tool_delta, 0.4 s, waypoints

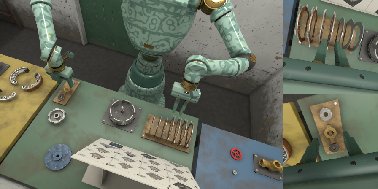R -317 736 515, -1 100 1, 96 1 -29, 56. L 224 652 342, -15 87 -47, -95 -1 30, 19. Base. Camera 807, 8 84 54, 99 -10 0

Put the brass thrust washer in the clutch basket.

R496499536500500500500 B500500500
